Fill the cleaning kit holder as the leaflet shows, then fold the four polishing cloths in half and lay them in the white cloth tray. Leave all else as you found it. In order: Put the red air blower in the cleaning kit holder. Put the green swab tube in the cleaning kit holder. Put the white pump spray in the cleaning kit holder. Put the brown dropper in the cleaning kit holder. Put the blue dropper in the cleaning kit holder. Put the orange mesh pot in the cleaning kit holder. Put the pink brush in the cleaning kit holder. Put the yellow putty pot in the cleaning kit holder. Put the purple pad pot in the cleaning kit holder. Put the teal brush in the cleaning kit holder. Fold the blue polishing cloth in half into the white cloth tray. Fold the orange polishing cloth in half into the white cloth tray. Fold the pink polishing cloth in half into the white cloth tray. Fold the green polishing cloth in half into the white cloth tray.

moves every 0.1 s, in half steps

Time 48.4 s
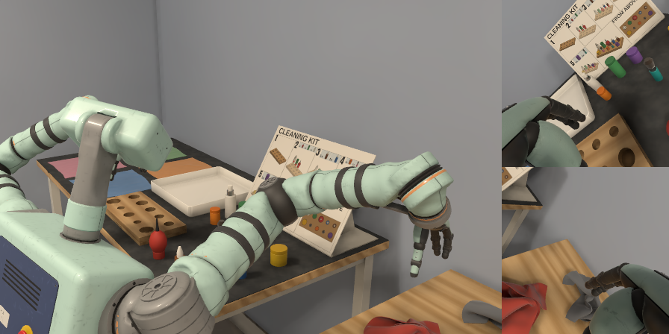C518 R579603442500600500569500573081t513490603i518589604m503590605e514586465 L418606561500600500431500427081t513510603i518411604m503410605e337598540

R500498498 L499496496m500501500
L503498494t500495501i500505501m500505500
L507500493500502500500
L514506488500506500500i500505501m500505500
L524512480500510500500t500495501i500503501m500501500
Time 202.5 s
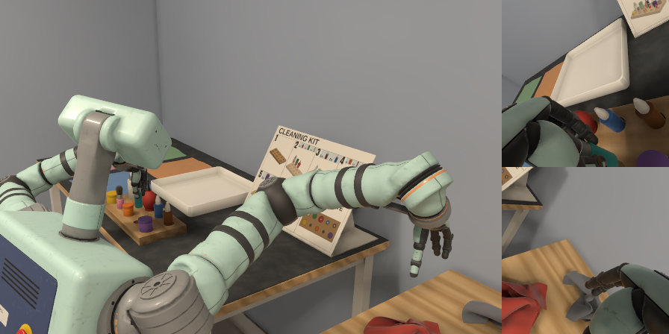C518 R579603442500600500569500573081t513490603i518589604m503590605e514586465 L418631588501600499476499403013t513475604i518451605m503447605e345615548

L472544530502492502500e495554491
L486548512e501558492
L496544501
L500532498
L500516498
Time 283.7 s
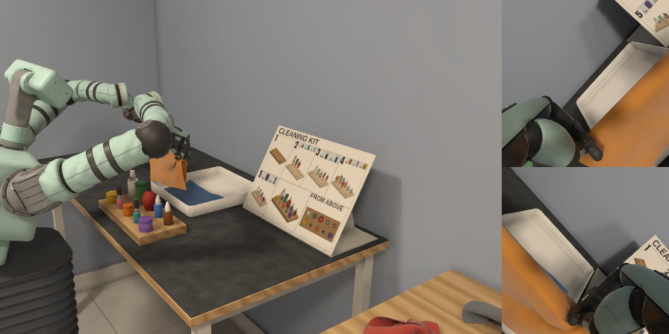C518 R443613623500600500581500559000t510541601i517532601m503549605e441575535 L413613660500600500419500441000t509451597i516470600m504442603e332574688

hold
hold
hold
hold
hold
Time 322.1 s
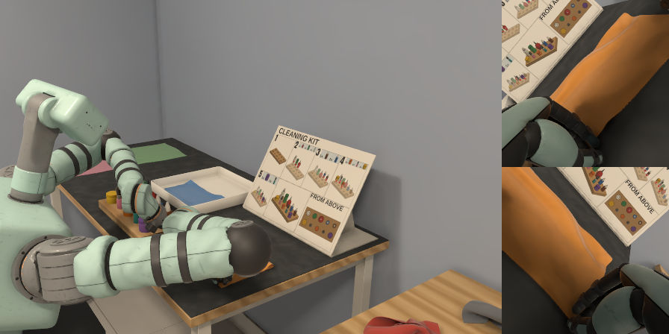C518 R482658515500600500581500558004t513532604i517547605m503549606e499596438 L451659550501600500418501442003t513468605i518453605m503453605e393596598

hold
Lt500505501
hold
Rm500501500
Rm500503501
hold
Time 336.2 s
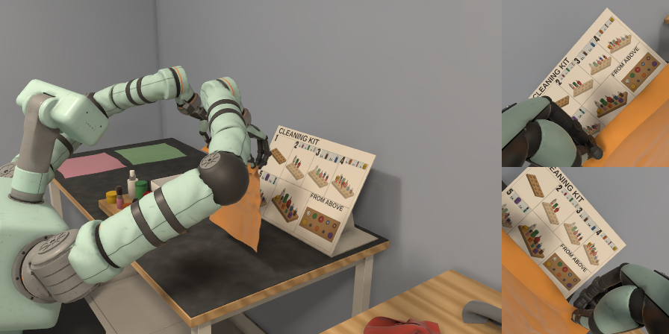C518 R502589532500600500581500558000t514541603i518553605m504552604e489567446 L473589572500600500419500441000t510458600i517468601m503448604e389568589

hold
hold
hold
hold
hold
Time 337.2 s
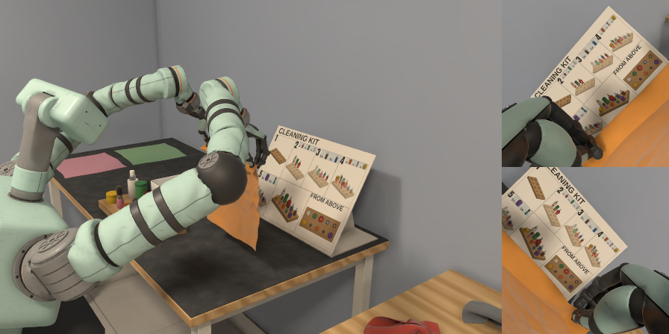C518 R501589535500600500581500558000t514541603i518553605m504552604e487567449 L471589576500600501419500441000t510457600i517468601m503448604e387568592

B504533500
B505541500
B506548500
B507554500
B508559501
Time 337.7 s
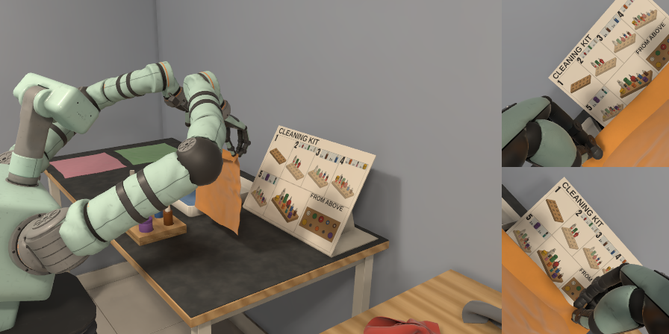C518 R488589559500600500581500558000t514541603i518553605m504552604e476567471 L459589599500600500419500441000t510457600i517468601m503448604e376568614

B508563501
B508565500
B509567500
B509567500
B508566500
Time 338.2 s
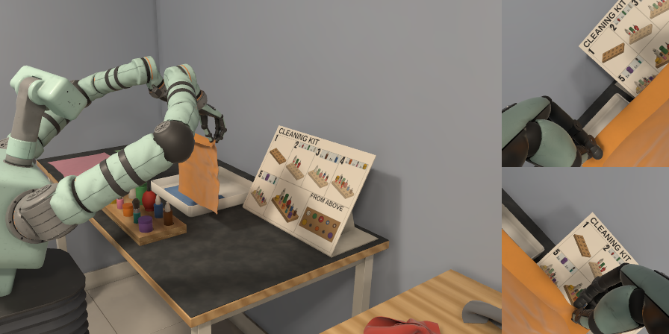C518 R470589592500600500581500558000t514541603i518553605m504552604e459567503 L441589633500600500419500441000t510457600i517468601m503448604e359568646

B508563501
B507559501
B507555500
B506548500
B505541500
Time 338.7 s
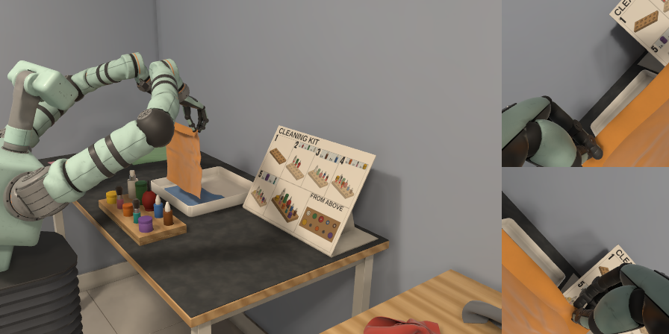C518 R456589620500600500581500558000t514541603i518553605m504552604e443567532 L426589661500600500419500441000t510457600i517468601m503448604e343568674

B504534500
B503526500
B502517500
hold
hold
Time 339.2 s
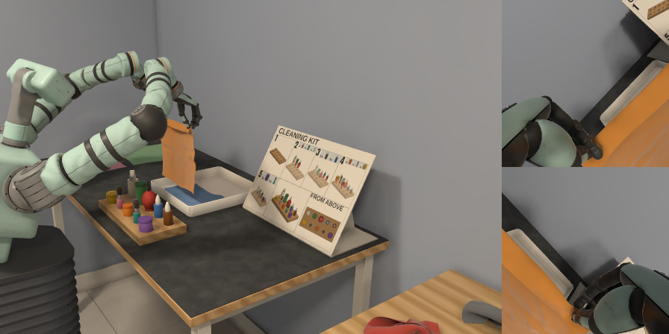C518 R451589629500600500581500558000t514541603i518553605m504552604e438568542 L421589669500600500419500441000t510457600i517468601m503448604e338568685

hold
hold
hold
hold
hold
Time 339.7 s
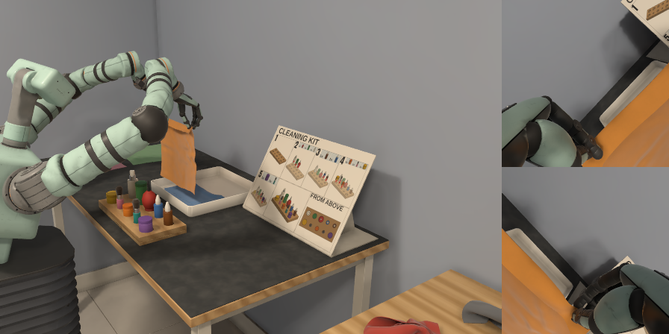C518 R451589628500600500581500558000t514541603i518553605m504552604e438567542 L422589669500600500419500441000t510457600i517468601m503448604e338568685

hold
hold
hold
hold
hold
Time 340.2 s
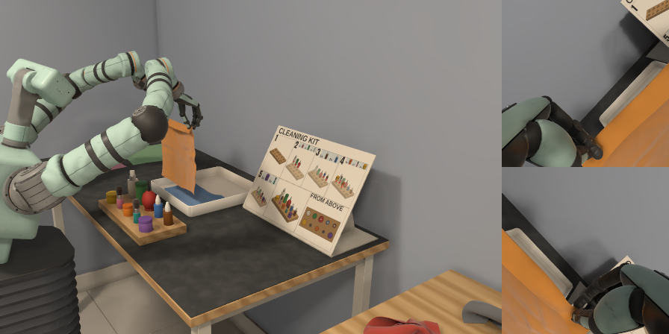C518 R451589628500600500581500558000t514541603i518553605m504552604e438567542 L422589669500600500419500441000t510457600i517468601m503448604e338568685

hold
hold
hold
hold
hold
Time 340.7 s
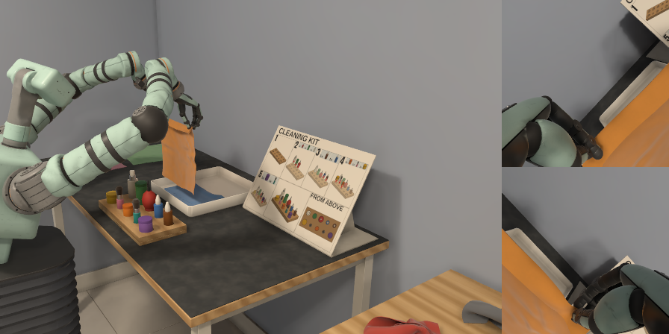C518 R451589628500600500581500558000t514541603i518553605m504552604e438567542 L422589669500600500419500441000t510457600i517468601m503448604e338568685

hold
R494498497 L494498497
R491498492 L491498492
R484498487 L484498487
R479500482 L479500482
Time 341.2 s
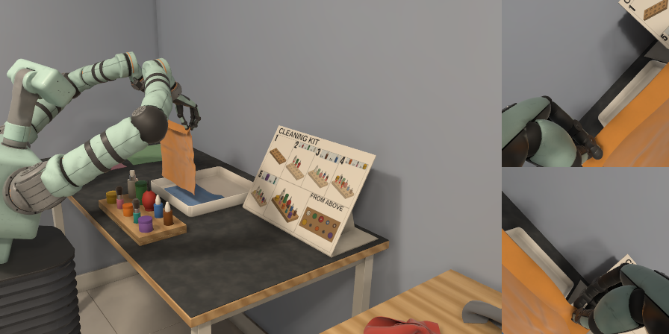C518 R449590626500600500581500558000t514541603i518553605m504552604e438567541 L420590667500600500419500441000t510457600i517468601m503448604e336567685

R472502477 L471502479
R466504472 L466504474
R462508471 L463506469
R464514471500498500500 L464512471
R473524479 L474526477
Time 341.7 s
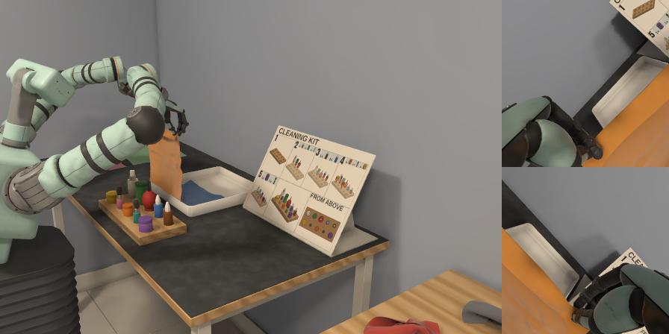C518 R440593619501600501581499559000t514541603i518553605m504552604e438566534 L411593660501600500419501441000t510457600i517468601m503448604e331565687

R486536487 L484536487
R502540500 L500538500
R516534513 L516534513
R527524521500500500500 L527524521
R534514524500500498500 L532516524502500498500
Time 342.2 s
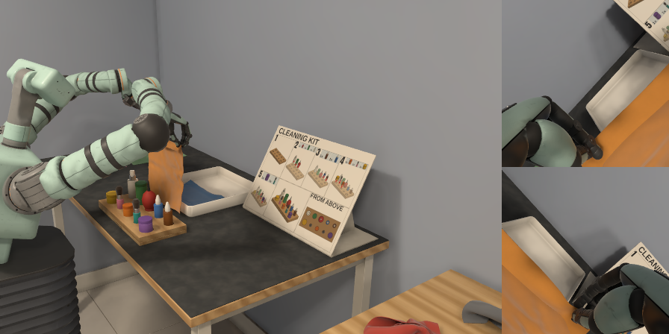C518 R444603622500600500581500559000t514541603i518553605m504552604e440571534 L414603662500600500419500441000t510457600i517468601m503448604e332570689

R536510525503500496500 L534512524503500496500
R534508524 L536508527
R534510526 L536508527503500496500
R536512527503500496500 L534512526
R534514526 L534516524503500496500
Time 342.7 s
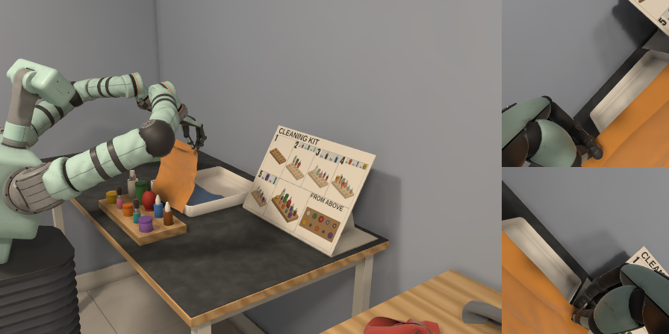C518 R454606629502600501581497559000t514541603i518553605m504552604e442576540 L424606669502600502419503441000t510457600i517468601m503448604e338575689

R532518524503500496500 L532518524503500496500
R531520522505500495500 L531520522503500496500
R531522522 L530522524503500494500
R531522522503500496500 L531522522503500494500
R529524521503500494500 L529524521503500494500
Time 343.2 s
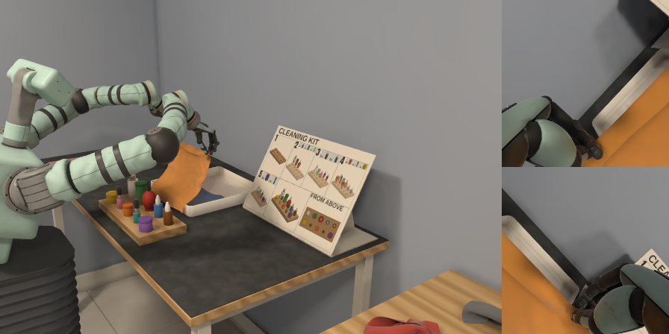C518 R464613636505600504581494559000t514541603i518553605m504552604e443582546 L435613677505600504419507441000t510457600i517468601m503448604e343582689

R529526521503500494500 L529526521
R529526521503500494500 L529526521503500496500
R529526521505500497500 L529526521505500495500
R527526521505500497500 L527526521505500495500
R527528519503500494500 L525528521503500494500
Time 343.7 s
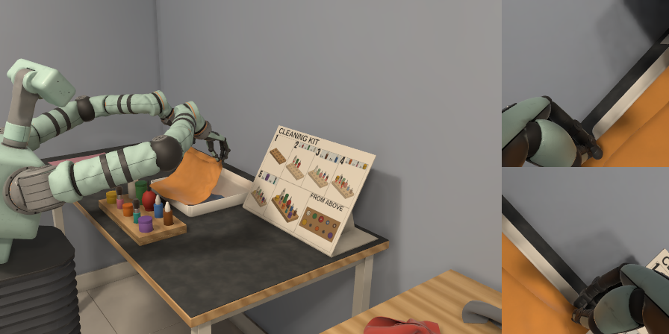C518 R473622643509599506580489559000t514541603i518553605m504552604e444588551 L443622683509599507420511441000t510457600i517468601m503449604e348588688

R525530519505500493500 L525530519503500494500
R525532519505500495500 L525532519505500495500
R525530519503500494500 L526530517505500493500
R526530517503500492500 L525532519503500492500
R523530518505500493500 L525532519503500494500
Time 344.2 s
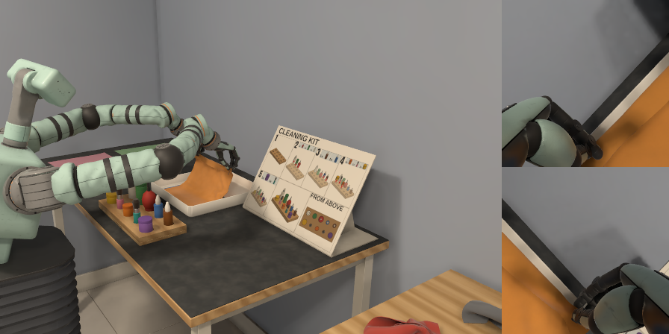C518 R481631649514599510580483558000t514541603i518553605m504552604e444595556 L451632689513599510420517442000t510457600i517468601m503450603e352595686

R523534518505500495500 L523532518505500495500
R524534516505500495500 L522532516505500495500
R522532514505500495500 L520532516503500494500
R518528513505500495500 L520530514503500494500
R514526511503500494500 L514526511503500494500
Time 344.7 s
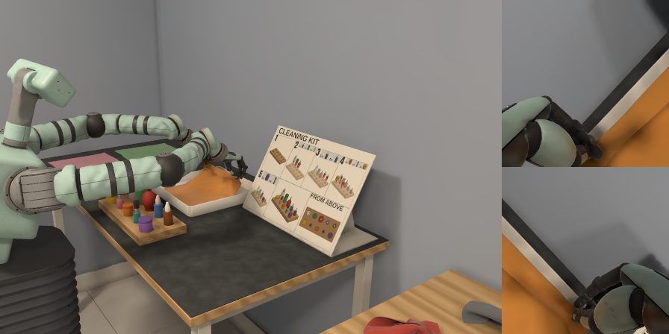C518 R488641654518597513579478558000t514541603i518553605m504552604e443602560 L458641694517598513421522443000t510457600i517468601m503450603e357602684

R511518508 L511518508503500494500
R505510505 L505510505
R502506500502500498500 L502506502
R500502498
L498498498
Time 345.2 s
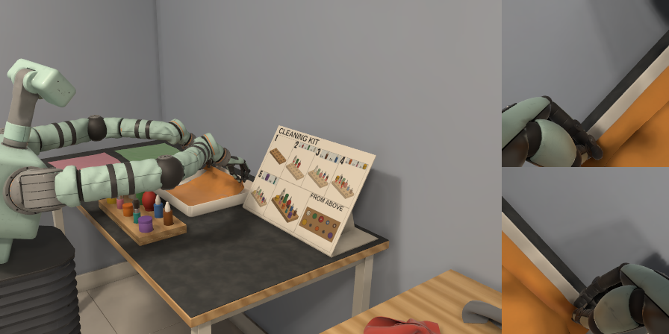C518 R490644655519597514578476557000t514541603i518553605m504552604e443605562 L460644695519597514421524443000t510457600i517468601m503450603e358605683

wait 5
L496494499
hold
hold
hold
R496494497 L494494497
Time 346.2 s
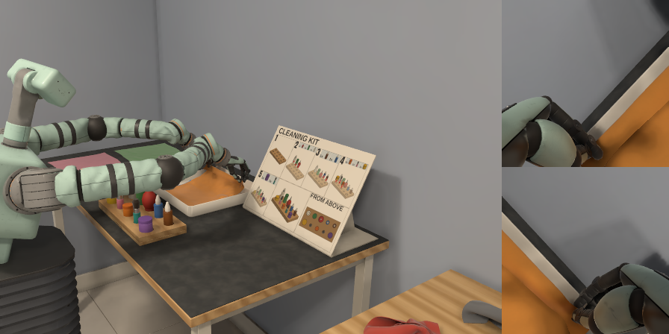C518 R490644655519597514578476557000t514541603i518553605m504552604e443605562 L460644696519597514421524443000t510457600i517468601m503450603e358605683

R492490497498500502500 L493490495500500502500
R489482492497500504500 L489484492497500504500
R486478489495500505500 L484480487495500505500
R480476484495502507500 L480476484495500507500
R475474481494502509500 L477474482494500509500
